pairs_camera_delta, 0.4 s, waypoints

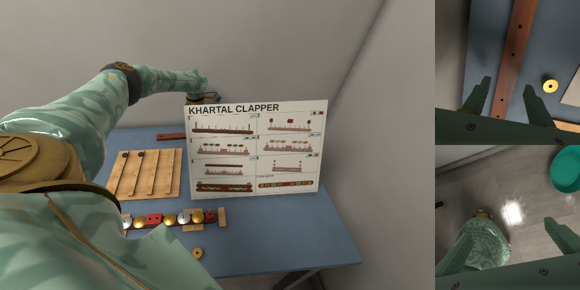R 353 749 160, -1 70 71, 1 71 -70, 110. L -81 -70 819, 0 70 72, 9 71 -70, 51. Base. Head 43 46. Camera 1402, 0 -70 -72

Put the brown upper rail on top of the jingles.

R: position x=+0 y=+0 z=+0 | L: position x=+3 y=+20 z=+22 rotation rx=+0.4 ry=-0.4 rz=-0.4 | base forward=+0 left=+0 turn_left=+0.0 | head pan=-0.1 tilt=+0.0
